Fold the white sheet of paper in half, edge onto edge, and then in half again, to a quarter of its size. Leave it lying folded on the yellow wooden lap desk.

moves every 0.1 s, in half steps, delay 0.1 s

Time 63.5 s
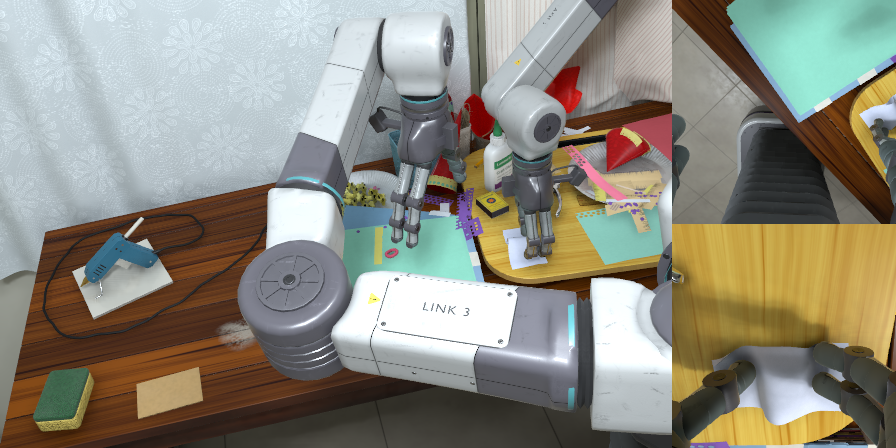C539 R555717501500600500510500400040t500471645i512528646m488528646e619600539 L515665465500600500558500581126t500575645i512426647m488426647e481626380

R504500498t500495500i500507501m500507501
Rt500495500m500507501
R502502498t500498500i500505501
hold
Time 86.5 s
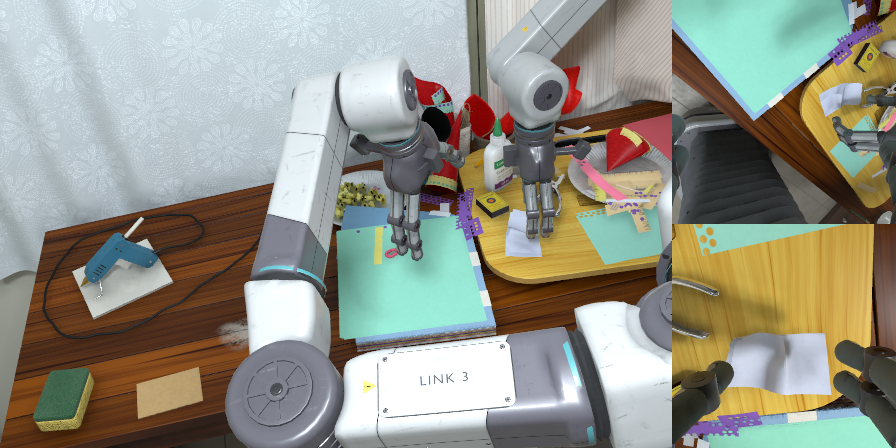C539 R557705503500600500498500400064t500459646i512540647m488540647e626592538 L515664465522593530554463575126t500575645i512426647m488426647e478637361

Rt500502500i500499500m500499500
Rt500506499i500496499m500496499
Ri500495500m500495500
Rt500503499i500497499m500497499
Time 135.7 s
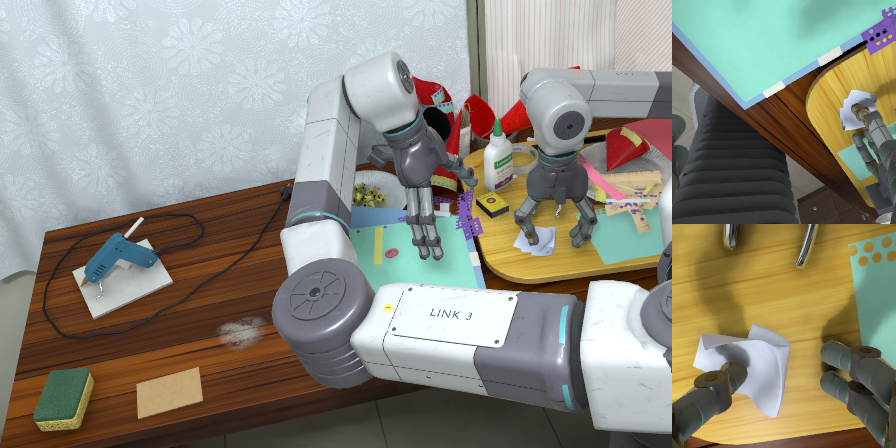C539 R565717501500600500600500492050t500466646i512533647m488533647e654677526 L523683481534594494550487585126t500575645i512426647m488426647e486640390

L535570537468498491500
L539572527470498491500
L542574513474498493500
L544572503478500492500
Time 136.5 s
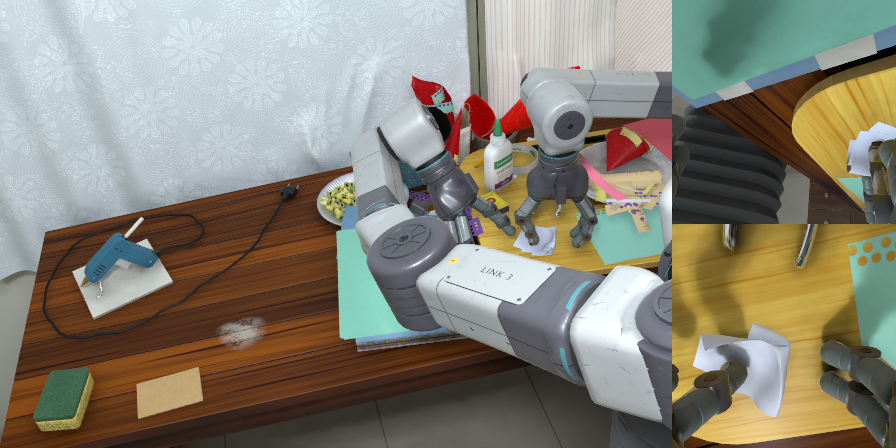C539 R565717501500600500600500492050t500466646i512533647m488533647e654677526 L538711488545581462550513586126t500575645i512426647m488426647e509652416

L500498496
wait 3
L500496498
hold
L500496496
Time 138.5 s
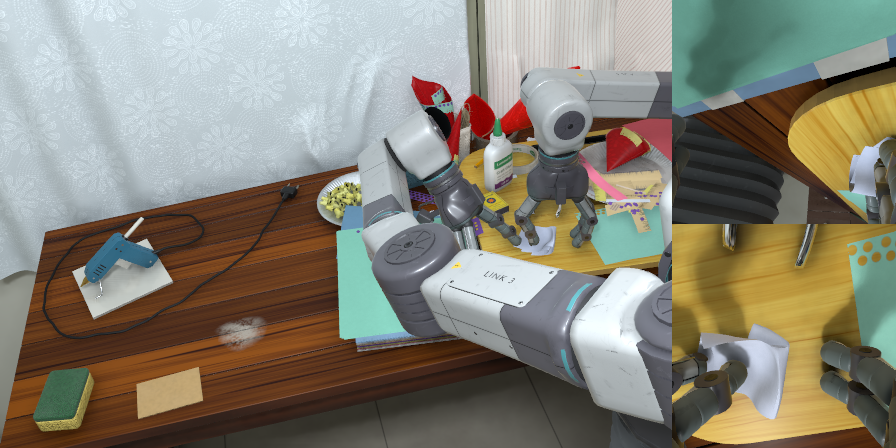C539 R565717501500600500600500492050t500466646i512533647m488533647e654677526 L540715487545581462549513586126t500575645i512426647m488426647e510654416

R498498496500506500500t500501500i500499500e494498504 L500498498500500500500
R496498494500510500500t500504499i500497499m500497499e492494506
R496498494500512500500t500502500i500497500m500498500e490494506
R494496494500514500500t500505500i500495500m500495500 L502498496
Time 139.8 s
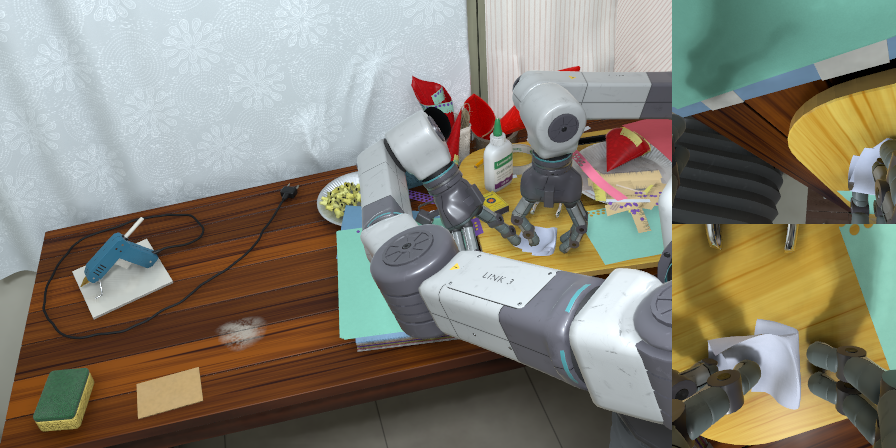C539 R563717499500600500596500472030t500476645i512523646m488524646e650677527 L540715487545581463549512586126t500576645i512426647m488426647e510654416

Rt500503500i500498500m500498500
R500498498t500501500i500500501m500499500
Rt500499500
Rt500499500i500501500 Lt500499500
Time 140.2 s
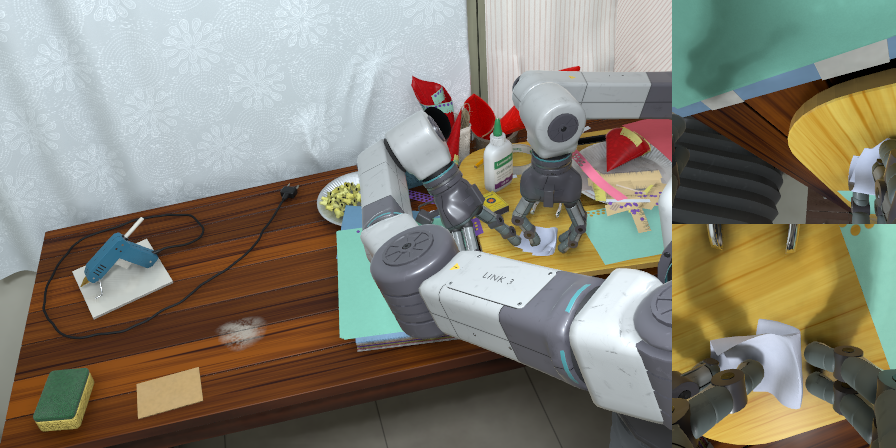C539 R562717499500600500596500472028t500478645i512522647m488522646e650677527 L540715487545581463549512586126t500575646i512426647m488426647e510654416

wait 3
L502496496t500498500
hold
L502498496
L502500498
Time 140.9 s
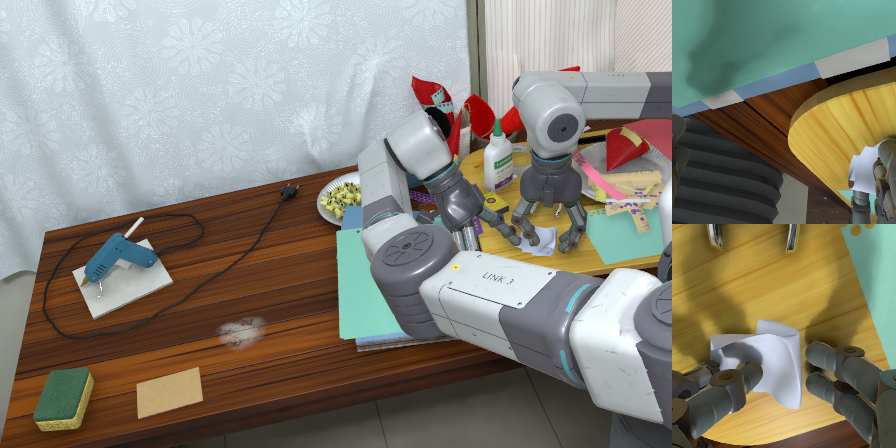C539 R562717499500600500596500472029t500477645i512523647m488522647e650677527 L540715487545581463549513586126t500574645i512426647m488426647e510654416

L502502496
L504504494t500500501
L506502492t500501501
L510502492
L510502492
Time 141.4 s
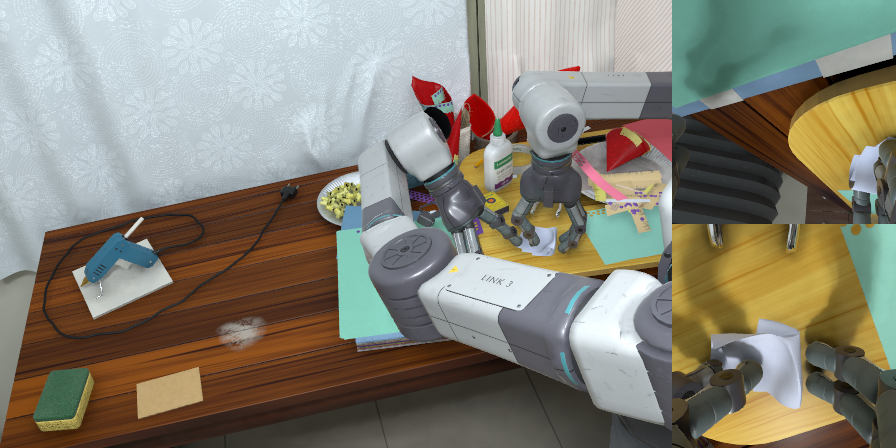C539 R562717499500600500596500472029t500477645i512523647m488522647e650677527 L540715487546581463549512587126t500576646i512426647m488426647e509655415

R500496498 L510502490t500499500
L508500490
hold
Lt500497501
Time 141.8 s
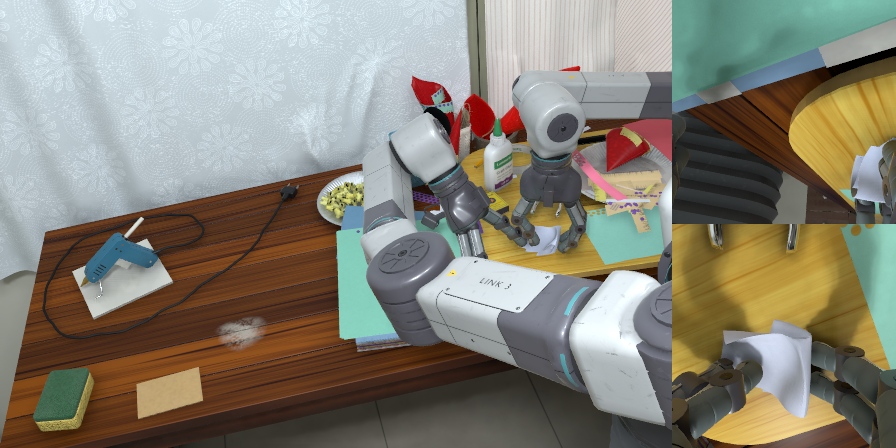C539 R562717499500600500596500472029t500477645i512523647m488522647e650677527 L542716486546581463549512587126t500577645i512426647m488426647e508655414

Lt500496501
hold
Re498494504
R506494496502504500500t500503499i500497499m500497499 Lt500496502
R510490494502508500500t500502500i500498500m500498500e502486510
R512488492t500502500 Lt500496502
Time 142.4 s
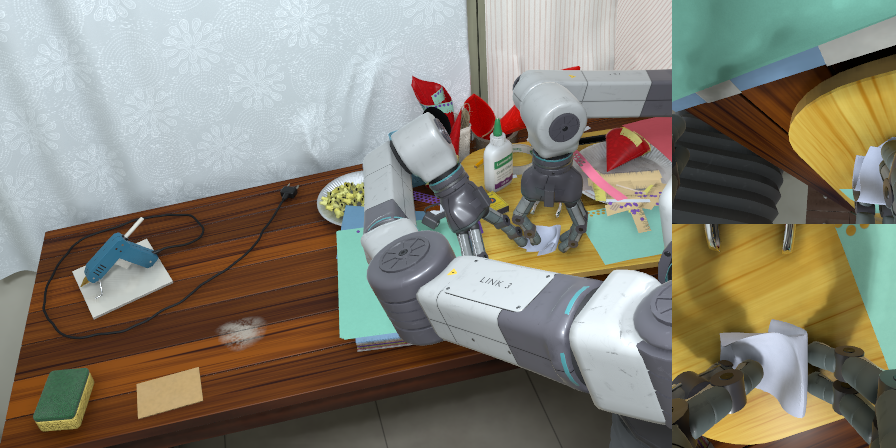C539 R563716499500600500595500470026t500478645i512521646m488521646e650676528 L542716486546581463549512586126t500576645i512426647m488426647e509655414

R512490494t500502500i500498500m500498500 Lt500495502
R512496496t500501500i500499500m500499500
R512500496t500500501
R508502494
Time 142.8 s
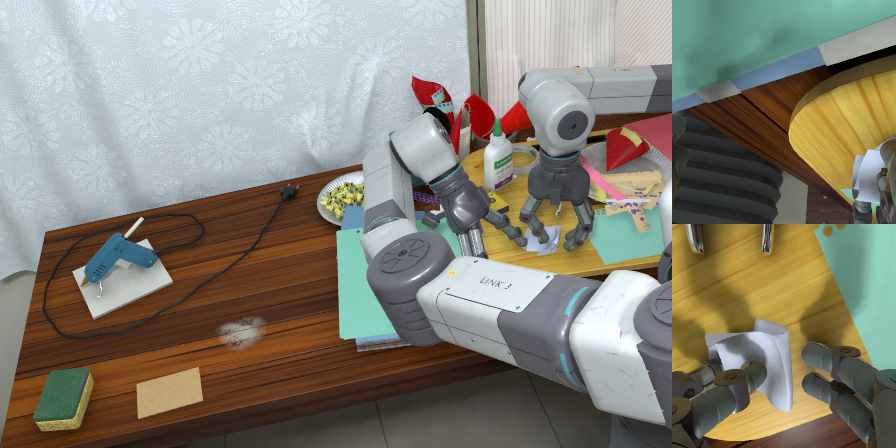C539 R566715498500600500595500468023t500480645i512520646m488520646e652673529 L542716486546581463549512587126t500576645i512426647m488426647e508655414

R504504496t500499500 Lt500495502
R504504496
R504502498
R502500498
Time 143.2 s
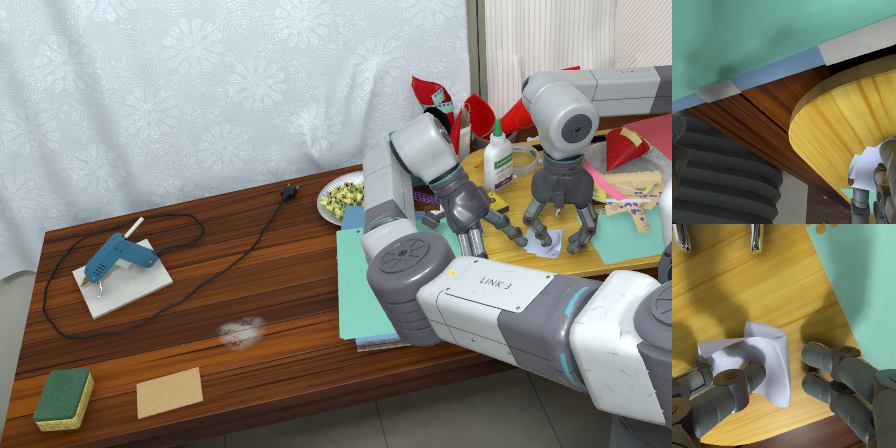C539 R567717498500600500595500468024t500479645i512520646m488520646e654673529 L542715486546581463549512586126t500575645i512426647m488426647e508655414

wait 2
R498498498t500502500i500498500m500498500
hold
R496498498
Rt500501500
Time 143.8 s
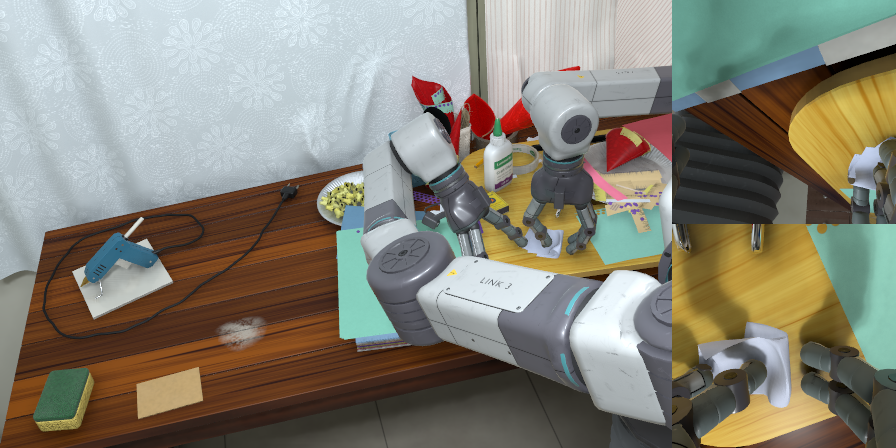C539 R566717498500600500595500468022t500480645i512519646m488519646e654673529 L542715486546581463549512586126t500575645i512426647m488426647e508655414

Rt500503499i500498499m500498499
Rt500500501i500500501m500500501
Rt500502500i500498500m500498500
hold
R500498498t500501500i500499500m500499500
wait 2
Rt500499501 L502502494
L502504492
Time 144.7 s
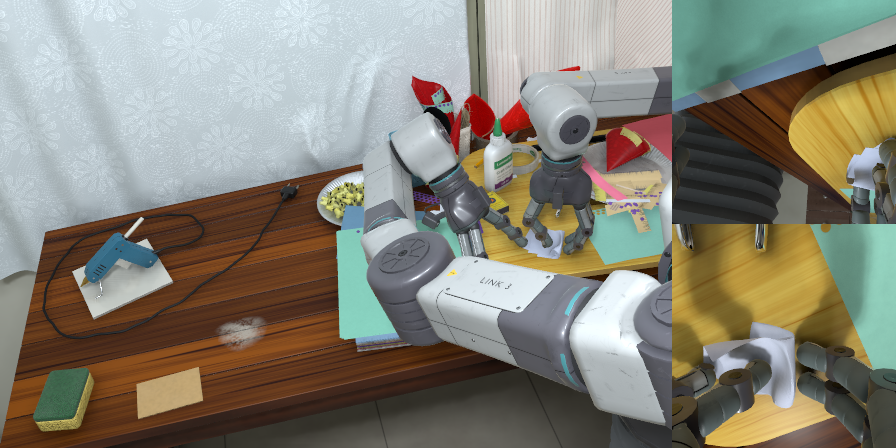C539 R566717498500600500595500468017t500483645i512517647m488517647e653673529 L542715486546581463549512586126t500575645i512426647m488426647e508655414

L504504490
L508504488
L510502488496502502500
L510502488
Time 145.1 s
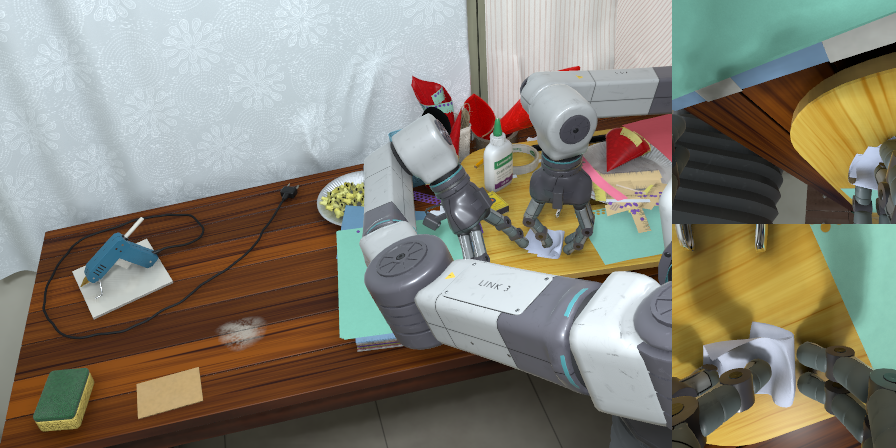C539 R566717498500600500595500468017t500483646i512517647m488517647e653673529 L543716485546581464549511587126t500575645i512426647m488426647e508656413

L508502488
Rt500499500 L508504488t500495502
hold
L504502492
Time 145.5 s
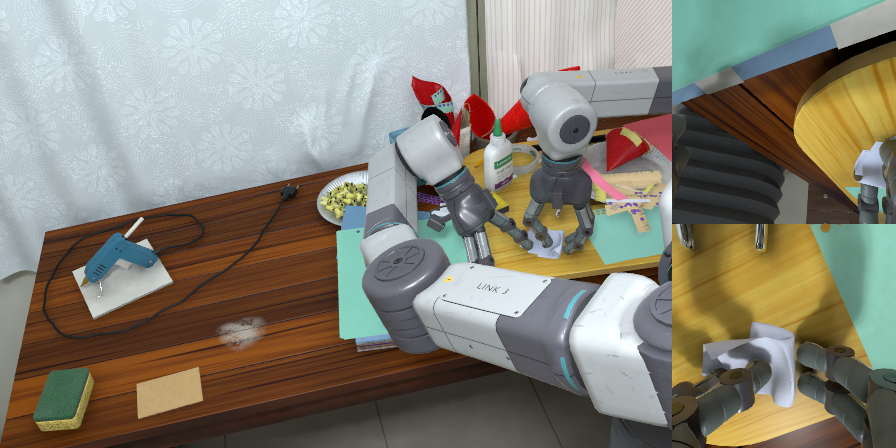C539 R566717498500600500595500468017t500483646i512517647m488517647e653673529 L544716484546581464549511587126t500575645i512426647m488426647e507656412

hold
hold
L500496494
L500490496
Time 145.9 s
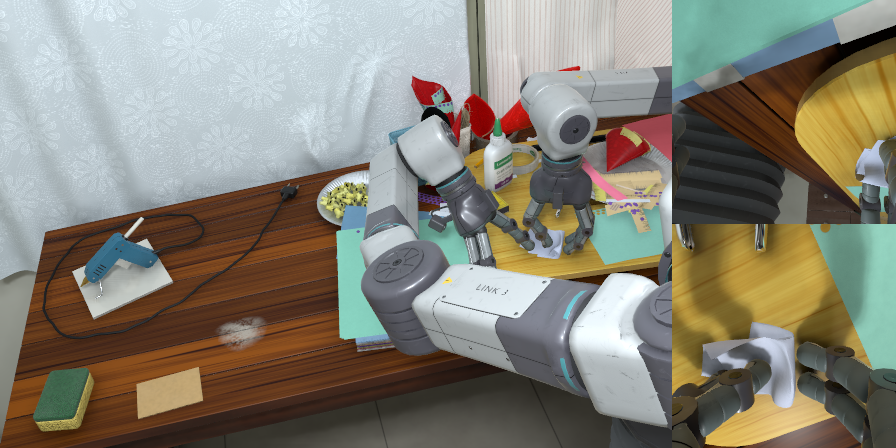C539 R566717498500600500595500468017t500483645i512517647m488517647e653673529 L545715483546581463549511586126t500575646i512426647m488426647e507656412

L494486500
L488482502t500501500
L478482504t500503499
Rt500498501 L474484507t500504498
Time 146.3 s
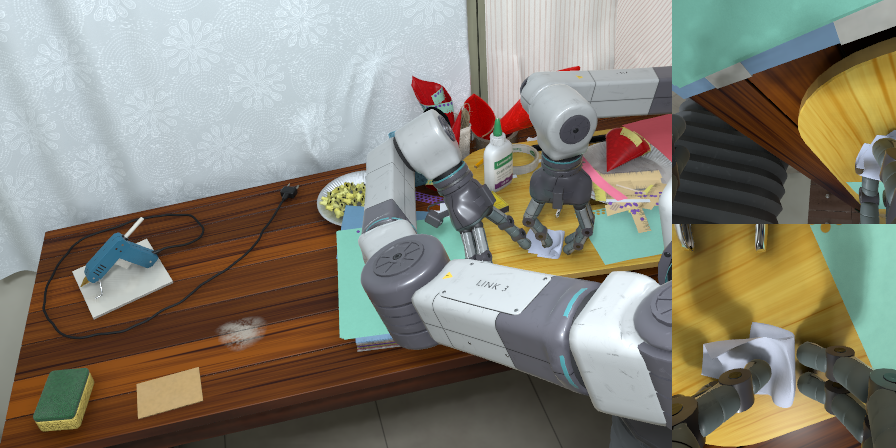C539 R566717498500600500595500468017t500483645i512517647m488517647e653673529 L543713484545581462549513586126t500572647i512426647m488426647e507655413

L472486509
L474488509
L484492504
hold
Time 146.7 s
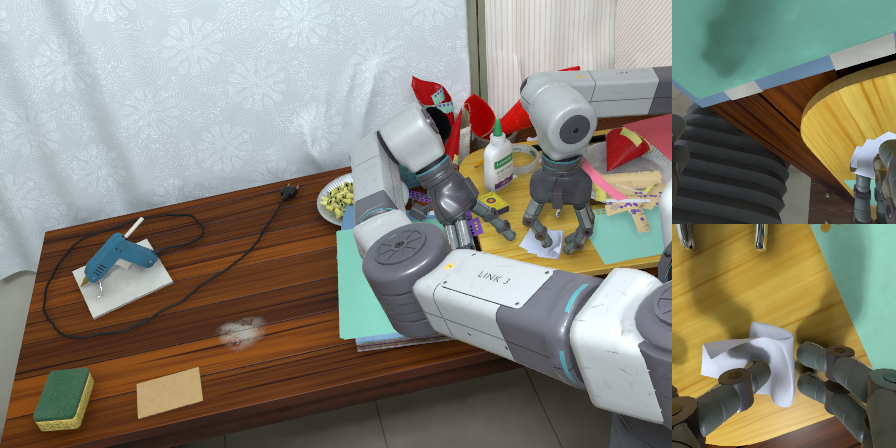C539 R566717498500600500595500468017t500482646i512517647m488517647e653673529 L537711486545581462549513586126t500575645i512426647m488426647e507652415

Rt500499500
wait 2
R500494498
R500490498
R502488496
